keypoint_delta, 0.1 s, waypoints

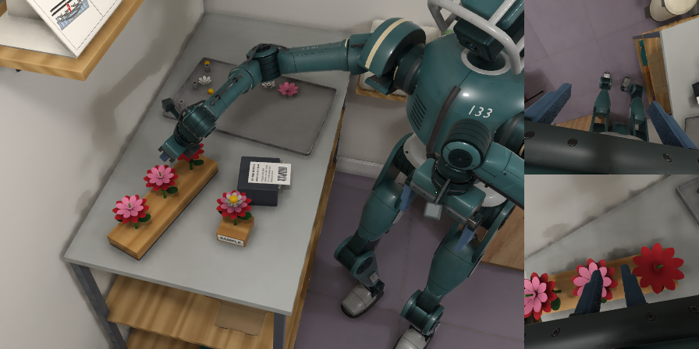R -243 1013 938, -48 82 31, 54 0 84, 27. L 307 797 561, 0 100 0, -69 0 73, 110. Base. Camera 1197, 0 76 65, 100 0 0

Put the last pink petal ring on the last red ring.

R557491578491501492520500523 L500500500
